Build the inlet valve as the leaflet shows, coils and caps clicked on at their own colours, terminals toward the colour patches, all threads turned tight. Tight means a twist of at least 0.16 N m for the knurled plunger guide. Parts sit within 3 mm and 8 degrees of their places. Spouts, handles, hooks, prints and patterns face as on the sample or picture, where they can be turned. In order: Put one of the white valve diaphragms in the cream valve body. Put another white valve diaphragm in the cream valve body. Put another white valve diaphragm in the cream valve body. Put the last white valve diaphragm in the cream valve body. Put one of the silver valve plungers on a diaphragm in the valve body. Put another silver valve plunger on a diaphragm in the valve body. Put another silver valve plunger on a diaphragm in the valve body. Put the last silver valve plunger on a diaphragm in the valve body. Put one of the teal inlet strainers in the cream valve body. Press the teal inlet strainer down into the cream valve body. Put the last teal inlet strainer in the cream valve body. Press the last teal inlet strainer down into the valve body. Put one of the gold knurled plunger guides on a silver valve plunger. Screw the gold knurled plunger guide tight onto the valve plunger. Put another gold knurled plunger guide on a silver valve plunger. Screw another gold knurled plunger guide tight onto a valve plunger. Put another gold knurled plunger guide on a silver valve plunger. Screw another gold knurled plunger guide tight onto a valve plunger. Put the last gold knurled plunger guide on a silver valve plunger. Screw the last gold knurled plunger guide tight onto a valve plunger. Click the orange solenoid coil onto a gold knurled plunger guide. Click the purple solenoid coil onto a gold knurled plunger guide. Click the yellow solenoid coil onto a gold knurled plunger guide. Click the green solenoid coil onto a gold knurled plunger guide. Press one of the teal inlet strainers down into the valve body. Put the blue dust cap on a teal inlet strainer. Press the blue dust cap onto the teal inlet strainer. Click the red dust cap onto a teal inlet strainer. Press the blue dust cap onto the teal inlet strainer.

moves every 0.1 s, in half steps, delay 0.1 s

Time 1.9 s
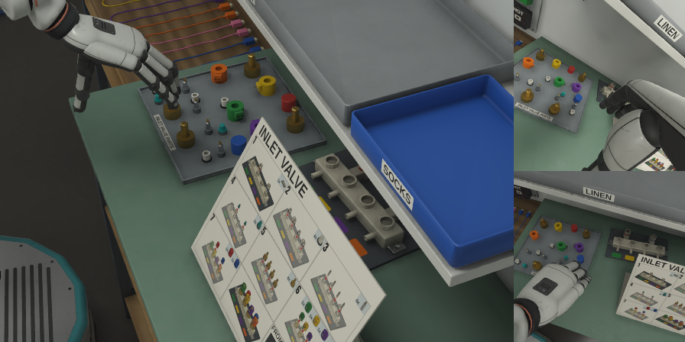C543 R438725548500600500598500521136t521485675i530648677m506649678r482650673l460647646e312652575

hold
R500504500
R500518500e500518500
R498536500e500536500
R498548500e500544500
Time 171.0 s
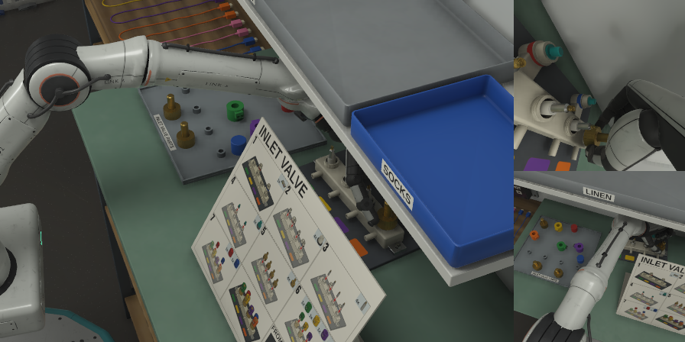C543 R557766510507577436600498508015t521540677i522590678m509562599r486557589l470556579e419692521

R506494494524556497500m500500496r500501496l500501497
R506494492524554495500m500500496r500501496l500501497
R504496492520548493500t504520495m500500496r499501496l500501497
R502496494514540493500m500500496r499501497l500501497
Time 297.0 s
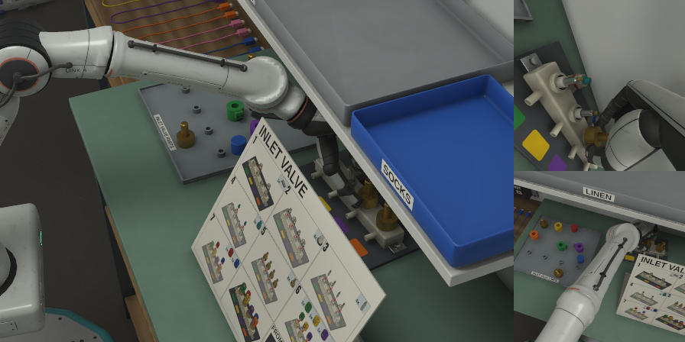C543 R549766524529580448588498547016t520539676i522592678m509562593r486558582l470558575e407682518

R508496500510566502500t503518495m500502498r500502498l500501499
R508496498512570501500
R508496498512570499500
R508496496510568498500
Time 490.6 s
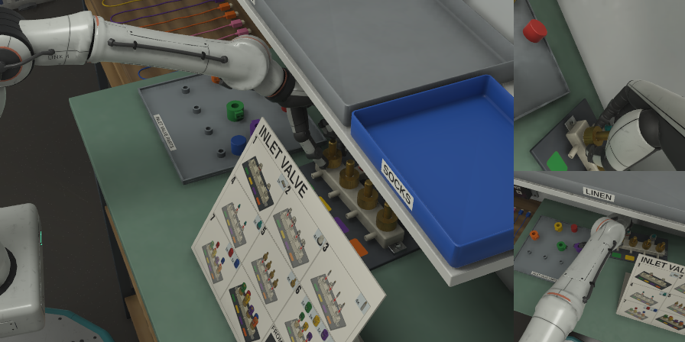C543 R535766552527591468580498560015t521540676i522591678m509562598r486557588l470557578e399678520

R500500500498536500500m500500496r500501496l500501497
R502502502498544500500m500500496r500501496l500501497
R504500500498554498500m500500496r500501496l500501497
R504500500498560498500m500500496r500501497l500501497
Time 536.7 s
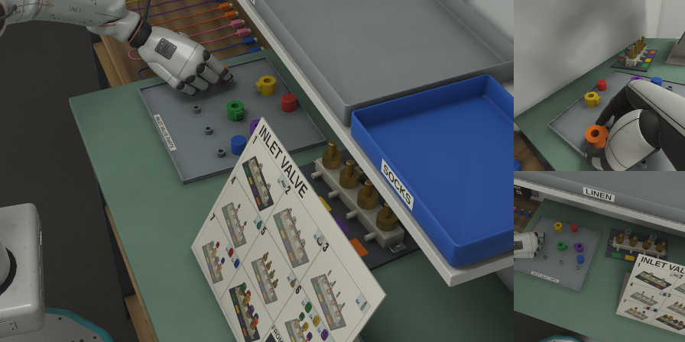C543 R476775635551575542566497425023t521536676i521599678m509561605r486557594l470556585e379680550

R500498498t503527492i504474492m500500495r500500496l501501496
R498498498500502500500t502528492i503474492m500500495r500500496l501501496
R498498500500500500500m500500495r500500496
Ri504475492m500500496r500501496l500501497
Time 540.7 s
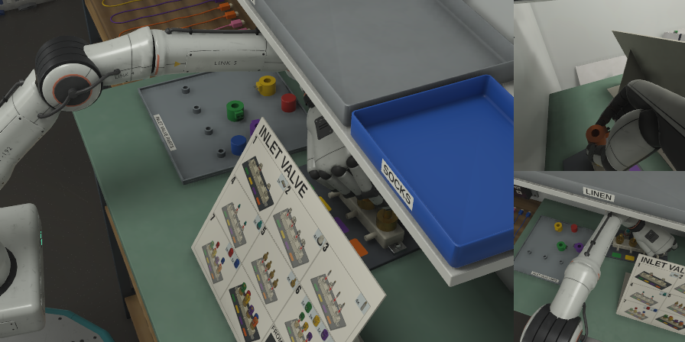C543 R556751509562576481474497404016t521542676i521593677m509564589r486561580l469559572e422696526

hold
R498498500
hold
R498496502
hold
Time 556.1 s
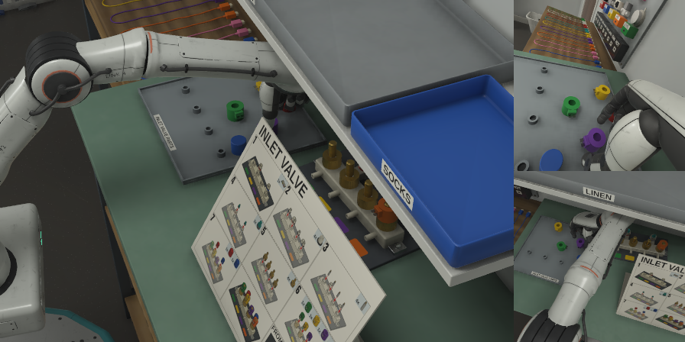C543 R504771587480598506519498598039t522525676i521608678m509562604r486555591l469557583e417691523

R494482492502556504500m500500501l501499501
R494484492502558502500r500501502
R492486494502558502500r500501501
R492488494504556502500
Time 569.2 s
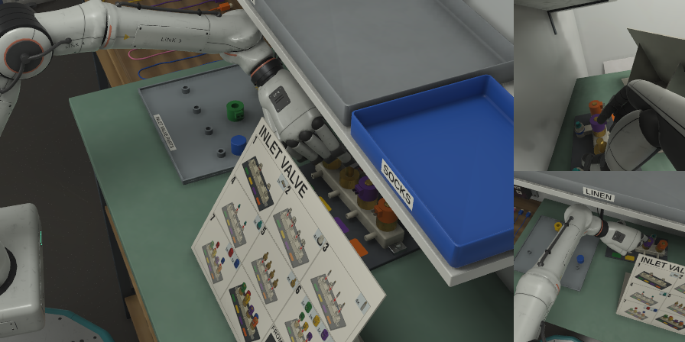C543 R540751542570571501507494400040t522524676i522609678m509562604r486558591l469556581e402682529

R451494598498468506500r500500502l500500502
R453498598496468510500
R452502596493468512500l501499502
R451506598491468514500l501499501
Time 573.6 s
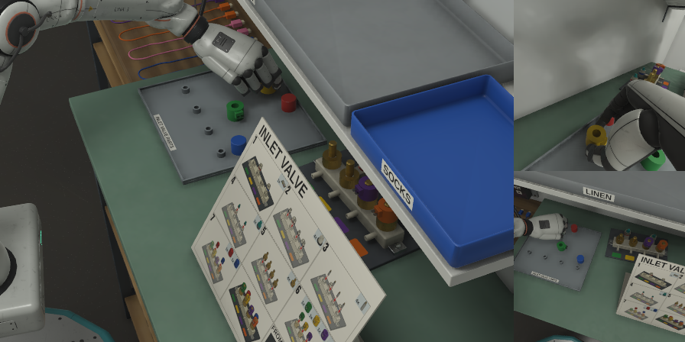C543 R504772622541588524573484433015t521540676i522592677m509562596r486557586l470557577e391685550

R515454443500502500500m500500496r499501496l500501497
R524450419t502517496i502484496m500500496r499501497l500501497
R532452404500502500500t502520494i503481494m500501497r500502497l500501498
R535454394t502523493i503478493m500502498l500501498
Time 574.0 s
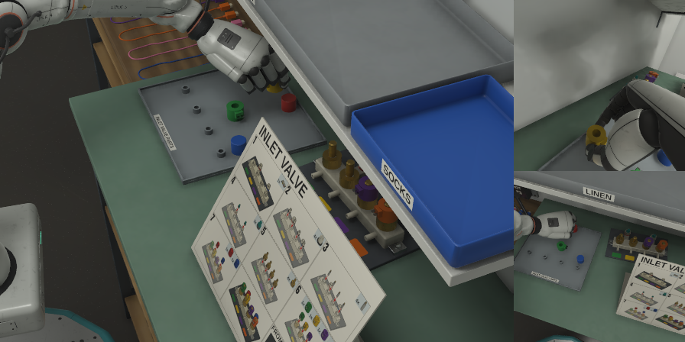C543 R508762608541588524572484432015t521541676i522592678m509562591r486558581l469558573e389680542

R535458392502500498500t503525492i504476492m500502498r500502499
R537460390502498498500t503528491i504473491r499502499
R541460392502494498500
R545466392502494498500
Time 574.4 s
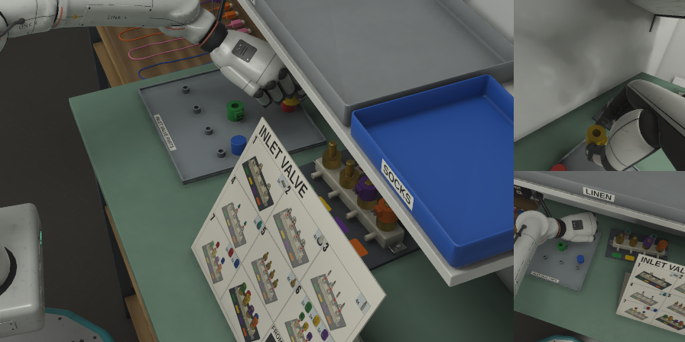C543 R518753583541587527574485434015t521541676i522591678m509564589r485561580l469559572e384673526

R549472392502494498500
R553482393500496498500
R555488393
R555494397498502500500
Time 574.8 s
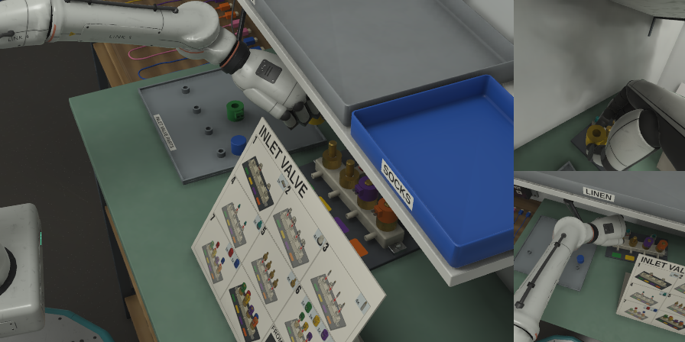C543 R528749562541587529576485437015t521541676i522591678m509564589r485561580l469559572e384671520

R553498399496504500500
R546502414
R537504430498504500500
R526508451498506500500
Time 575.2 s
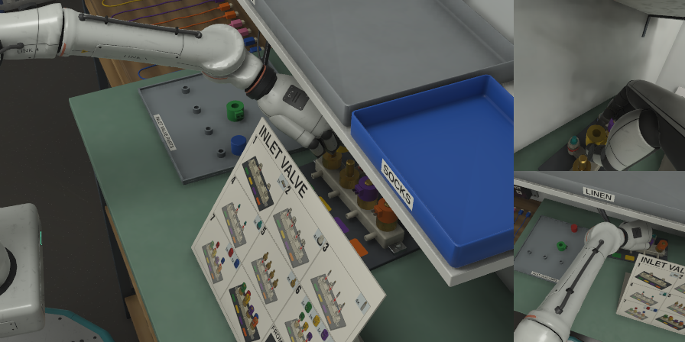C543 R539749542540588527576485436015t521541676i522591678m509564589r485561580l469559572e388673516

R513508473
R504506490
hold
hold
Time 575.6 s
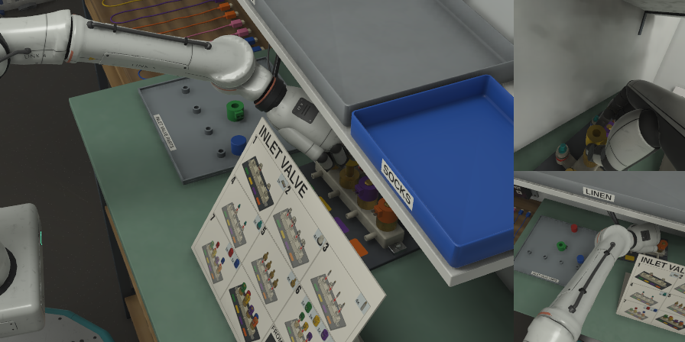C543 R542751536540588526574485435015t521541676i522591678m509564589r485561580l469559572e392674515

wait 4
R498498500
hold
hold
hold
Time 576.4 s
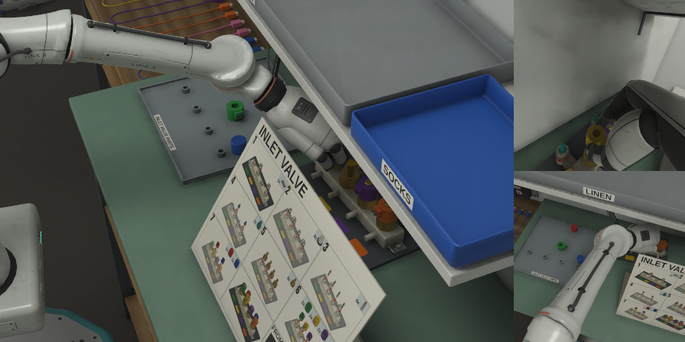C543 R542751537541588525574485434015t521541676i522591678m509564589r485561580l469559572e392674516

R498502500500498502500
R498506500502498504500
R498506500502498502500
R498506498
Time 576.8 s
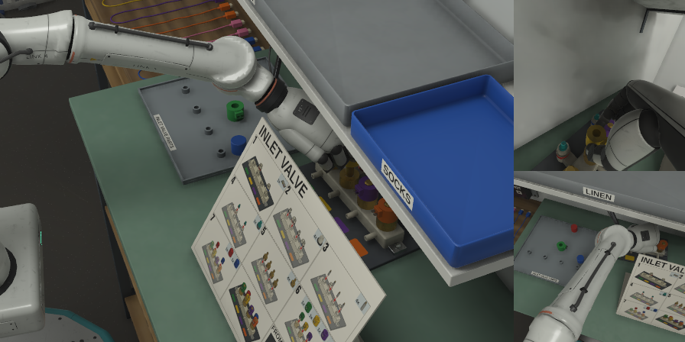C543 R542752537539588527575487435015t521541676i522591678m509564589r485561580l469559572e392674515

R498512498500498500500
R498518498
R498526498500496500500
R498528498500494500500
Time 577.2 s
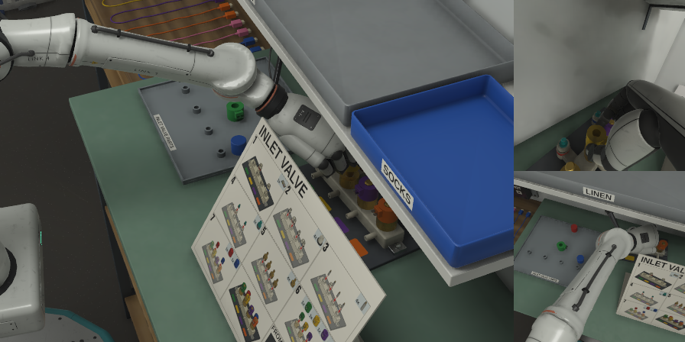C543 R542756537538588527576487436015t521541676i522591678m509564589r485561580l469559572e393674515

R500524498
R498518500
R498514500
R498514498
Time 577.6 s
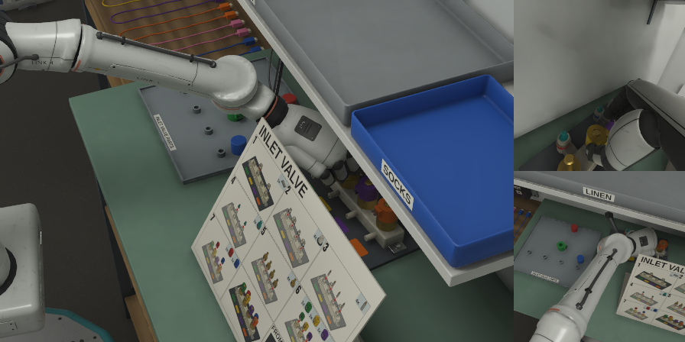C543 R542761537538588528577487438015t522542676i522592678m509564589r485561580l469559572e394675515

R498520498
R498526500
R500530500
R500534500
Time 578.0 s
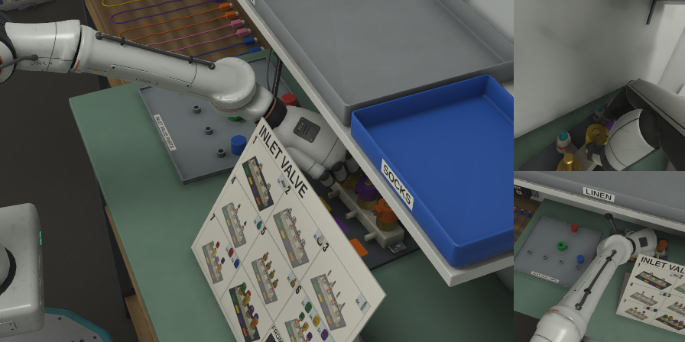C543 R541761537539588528577486438015t523542676i522592677m509564589r485561580l469559572e395675515

R500536500
R500536500
hold
hold
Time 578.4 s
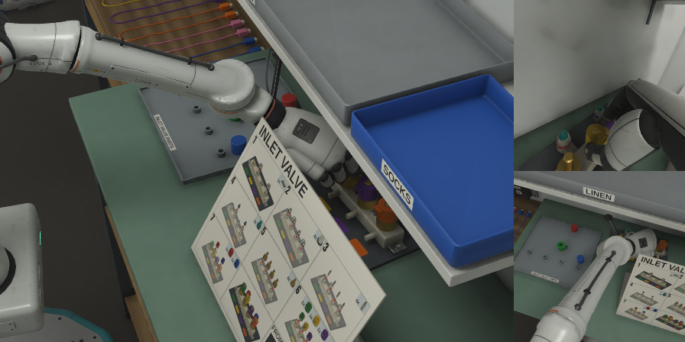C543 R541761537539587529577486438014t524542676i522592677m509564589r485561580l469559572e394675515

R500524500
R500512500
R500504500
R500496500
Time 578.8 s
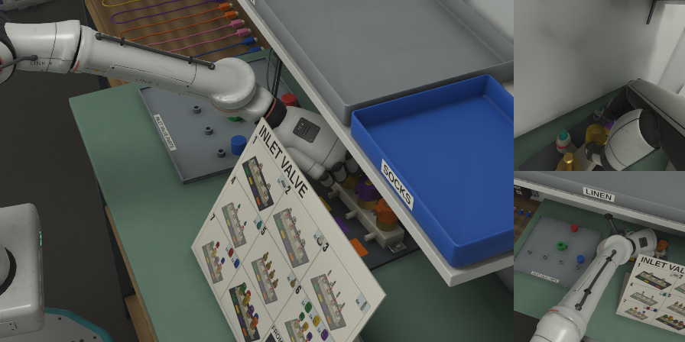C543 R541761537538588528577486438015t523542676i522592678m509564589r485561580l469559572e394675515

R500494500
R500492500
hold
hold
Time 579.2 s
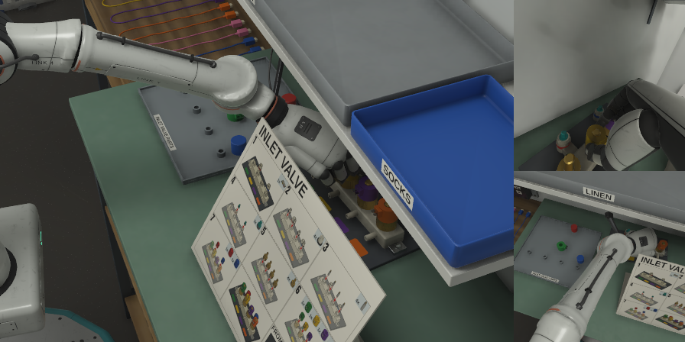C543 R541761537537589528577487438015t522542676i521592678m509564589r485561580l469559572e394675515

R500496498500502498500t502521494i504479494
R498498498t500507498i501493498
Rt500499500i500501500
R500498500500498500500i500501500
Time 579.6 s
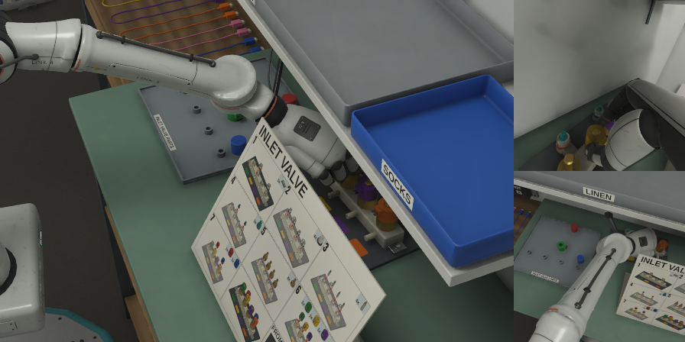C543 R541761537538588528577486437017t522540676i521593678m509564589r485561580l469559572e394675515

Rt500499500i500501500
R498496500500500500500t500498500i500502500
R494484504500498500500t501494500i500506500m500499503r500499502l500499502
R491470512498492500500t500488500i500511500m500499508
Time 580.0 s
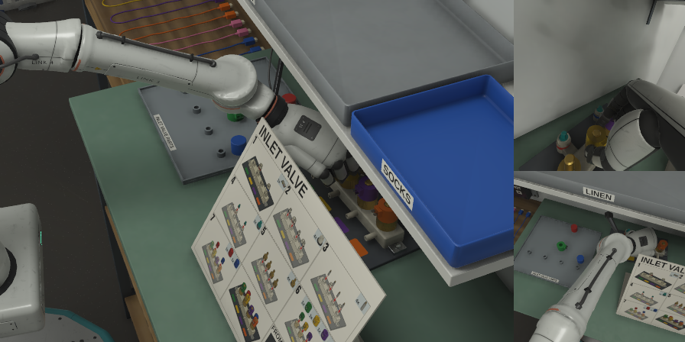C543 R541760537538588528577487438020t522538676i521595678m509564589r485561580l469559572e394675515

R479462527496480502500t500488500i500512500m500499508r500498508l500499506
R470464539494470504500t499492500m500500509r500498506l502496506
R466468548492464504500m500499508l502498507
R464476554492460502500m500499507r500500503l501499506
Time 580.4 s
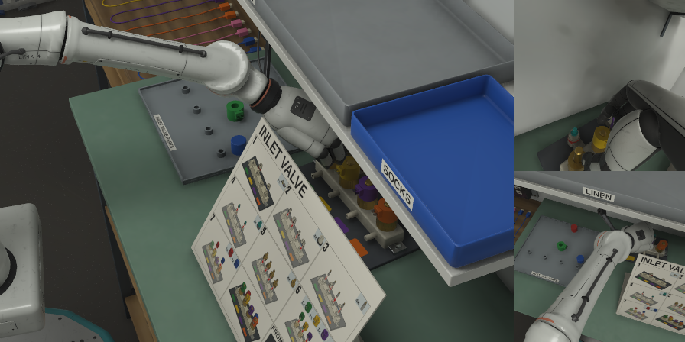C543 R537753544531590530587486452039t522525676i521608678m509563600r486558587l469555579e390673515

R462482554496460502500r500500503l500501504
R462490552498460502500r500500503l500500503
R464492550500462500500r500500503
R464498550500464500500r500500503
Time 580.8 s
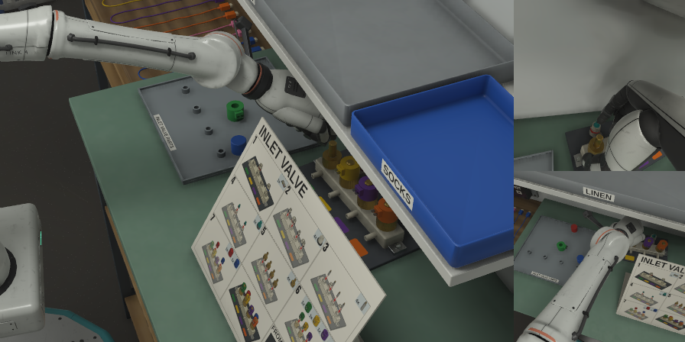C543 R527750558519592534598486483039t521524676i521608678m509562605r486558591l469555585e385671514

R464502548502464500500r500499502l501500500
R464504546504464502500
R462504548506462502500
R460508552508460502500
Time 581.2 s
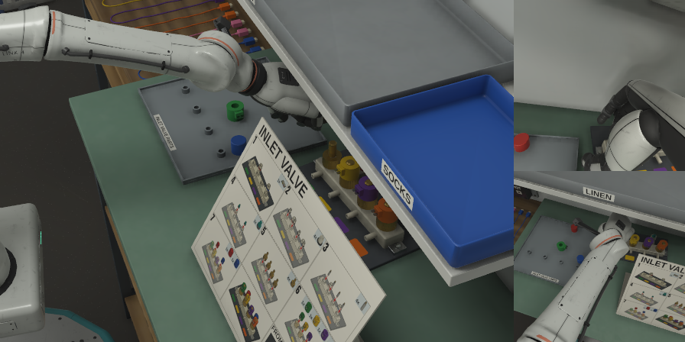C543 R520751567511592538599486507039t521524676i521609678m509562605r486557593l470555585e384671514

R459512554510458502500
R453516558510454504500
R449518560512450505500
R443524561514448507500
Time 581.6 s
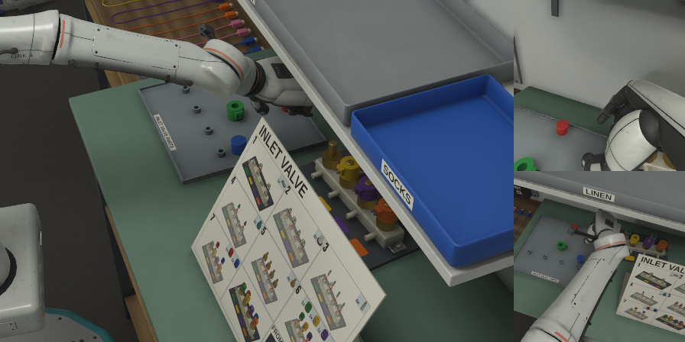C543 R510754580496590544592486538039t521524676i521609678m509562605r486557593l470555585e387672514

R441530557514450509500
R444534551512456509500
R448538545510464510500
R457536532508476508500
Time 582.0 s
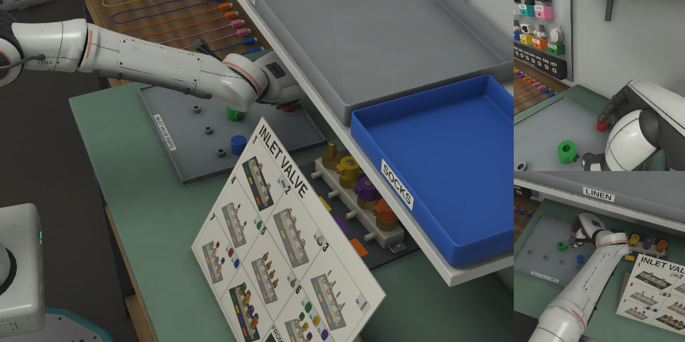C543 R497760593475586546574486566039t521524676i521609678m509562605r486557593l470555585e396676516

R471532519506488506500
R484518509
R492506502
R496498498500500500500
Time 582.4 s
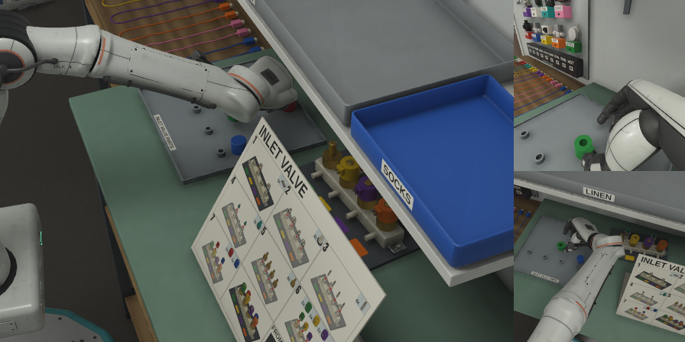C543 R492765597469583546569486571039t521524676i521609678m509562605r486557593l470555585e400678518

hold
R498500500t500504500i500498500
R494508502t500506500i500495500
R490516506500498500500
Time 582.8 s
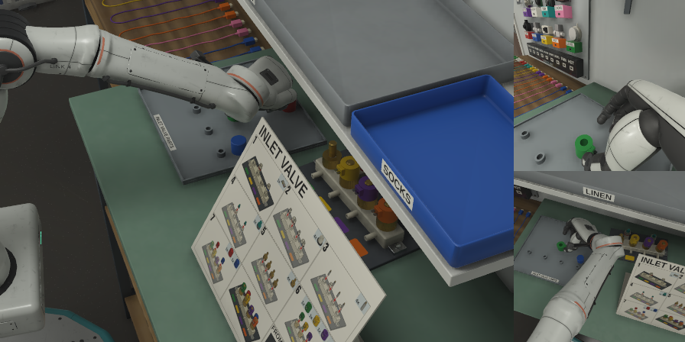C543 R491766597469583546569486571037t521526676i521607678m509562605r486557593l470555585e400678518

R486524509t500505500i500496500
R484526509t500504500i500496500
R484524509t500503500i500496500
R486518507t500503500i500497500
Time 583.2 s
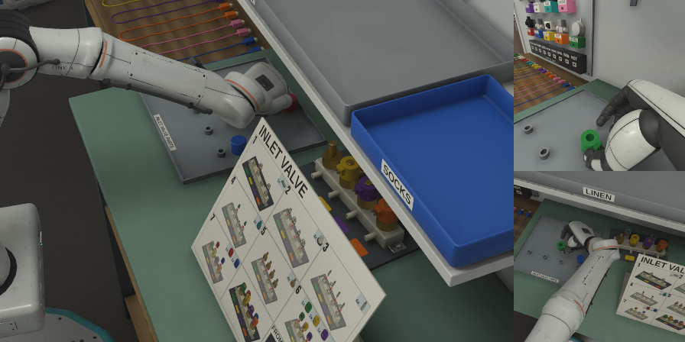C543 R489771599469583546568486572028t521532676i522602678m509562605r486557593l470555585e401678519

R488514507t501512498i501488498m500500497r500501497l500501497
R492510504t500503499i500496499m499500500r500501500l500500499
Rt500497501i499502501m500500501r500500501l500500501
Rt499493501i499506501m500500502
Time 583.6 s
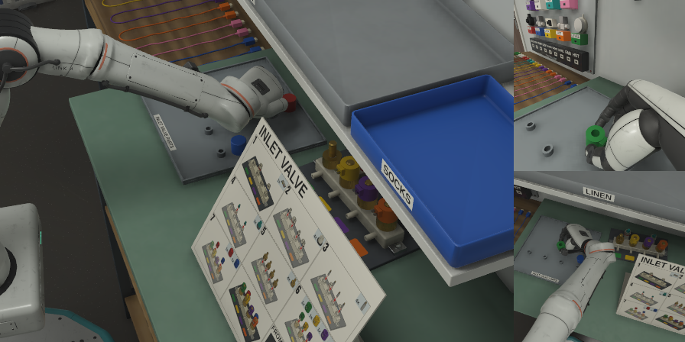C543 R487775601469583546568486572019t522538676i522595677m509562604r486558592l469556583e401679520

Rt500496501i499503501
hold
Rt500503500i500497500
R498498498500498500500t500505500i500493500
Rt500505500
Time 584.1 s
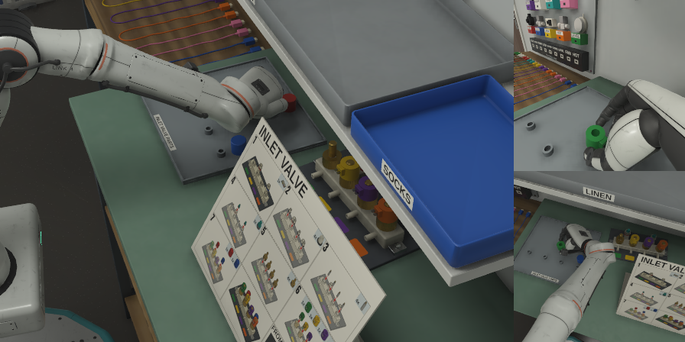C543 R487775601469583546568486572025t522534677i521599678m509562605r486557593l469556585e401679520

Rt500504500i500494500
Rt500504500i500498499
Rt499500500
Rt500510498i501487497m500500498r500500499l501500498
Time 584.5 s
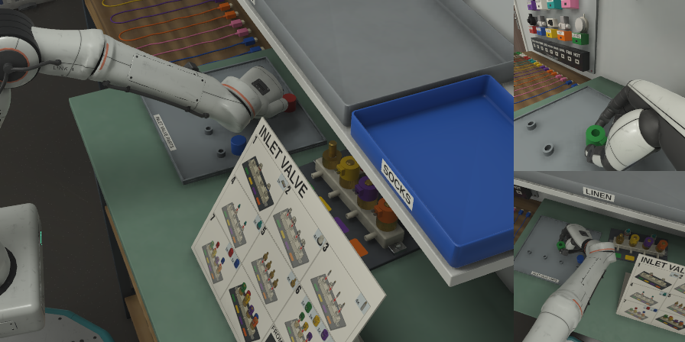C543 R487775601468583545567486573017t522540677i522594679m509562605r486557593l469556585e401679520

Rt501521494i503476493m500499495r500500496l501501496
Rt503530490i505469490r500500496
Ri505471490m500500495r500500496l501501496
Rm500500495r500500496l501501497
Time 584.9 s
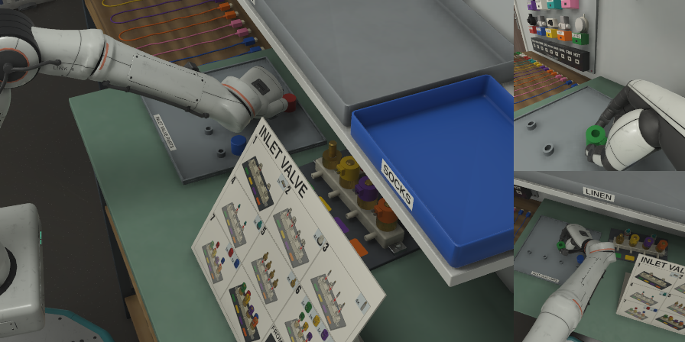C543 R487774601468583545567486573014t521541677i522591678m509561601r486557590l470557581e401679520

R498496500m500500496r500501496l501501497
R500490498m500500496r500501496l500501497
R502476496500504498500m500500496r500501496l500500497
R508462490498510496500m500500496r500501496l500501497
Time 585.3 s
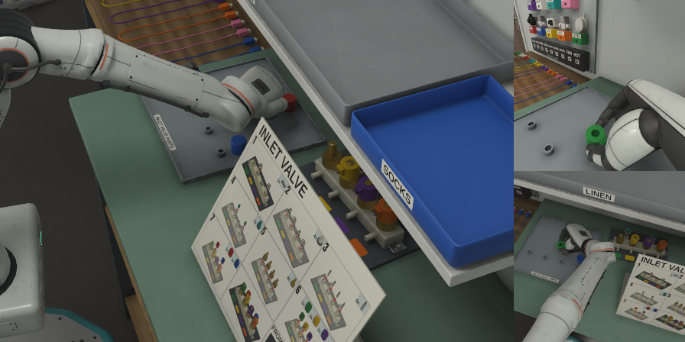C543 R487774601468583545567486573014t521541676i522591678m509561596r486558585l470558577e401679520

R515450479494520492500m500501496r500501496l500501497
R527444471489532488500
R536440462485542489500m500502498r499502498l500501498
R542444456483546489500
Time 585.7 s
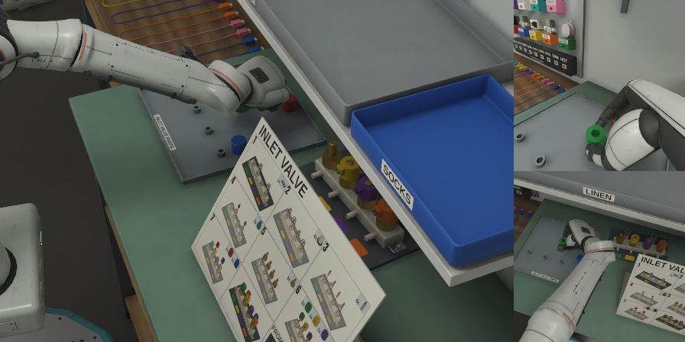C543 R491765597479587546577485562014t521541676i522591678m509562590r486559580l469559573e392674517

R544452456483544489500
R542462458486540491500
R542466460488536493500
R542474462490534494500
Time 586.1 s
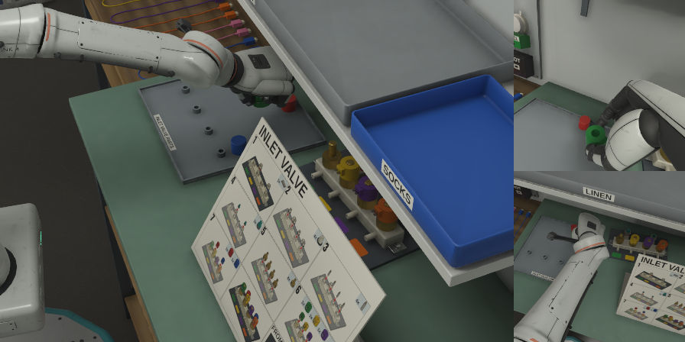C543 R502755587499592539592485536015t521541676i522591678m509564589r486560579l469560572e381670515

R540480462492534496500
R540482460494534496500
R542482456496534496500
R542486454498536498500
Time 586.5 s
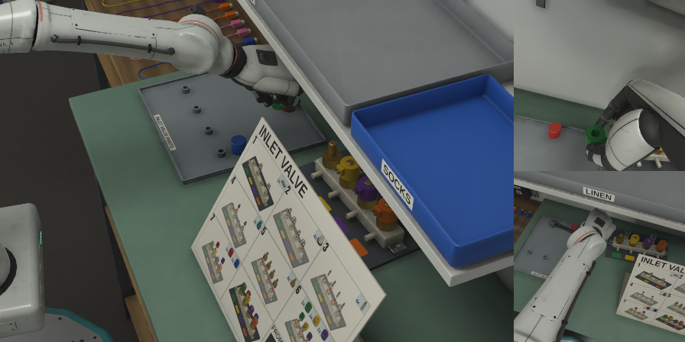C543 R511751579510594533598485512015t521541676i522591678m509564589r486560579l469560572e379670515

R544490450502538500500
R545490444508542498500
R543494440510546496500
R541496440514548495500
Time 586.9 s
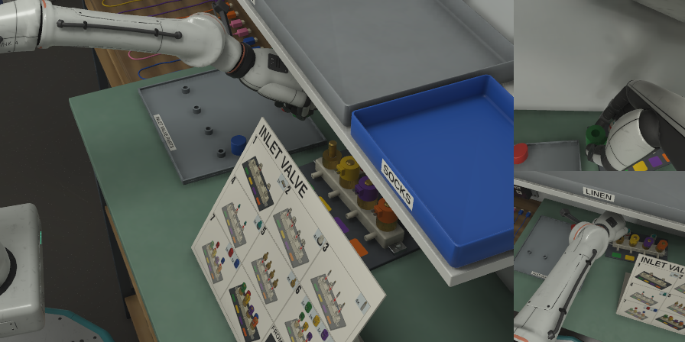C543 R521748568520593532597485484015t521541676i522591678m509564589r486560579l469560572e381670515

R537498442516546493500
R534504446516542491500
R528508455516538491500
R518514465512528491500
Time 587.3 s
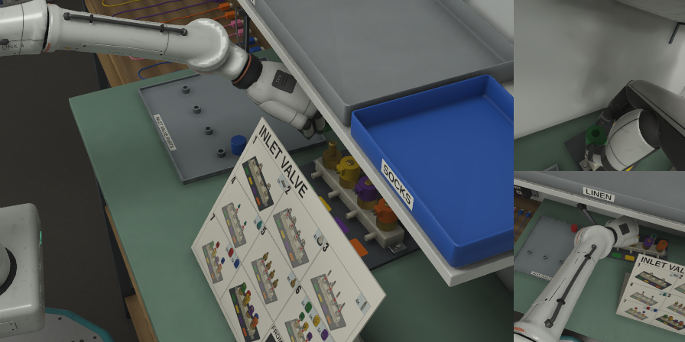C543 R531748555536587534584485448015t521541676i522591678m509564589r486560579l469560572e384671516

R511516477506518494500t504529490
R503512488502510498500
R500504496
hold
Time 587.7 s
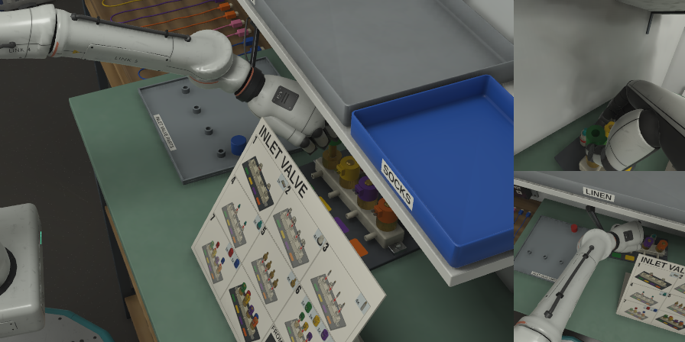C543 R534751551543584534577486438015t522541676i522591678m509564589r486560579l469560572e385672516

hold
R500502498502496500500
R500504498504492498500
R498506496504492498500
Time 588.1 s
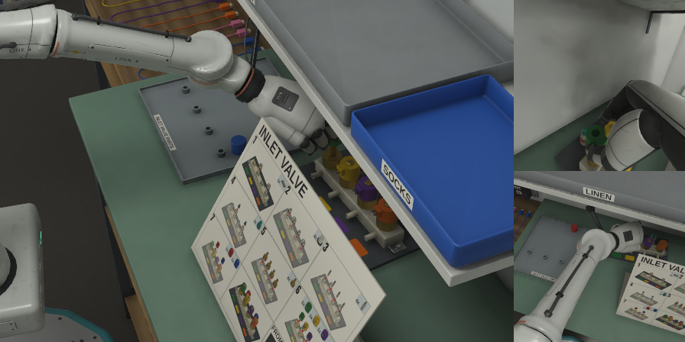C543 R534751551543584534577486438015t522541676i522591678m509564589r486560579l469560572e386672516

R498508498
R498512498
R498518498
R498528498
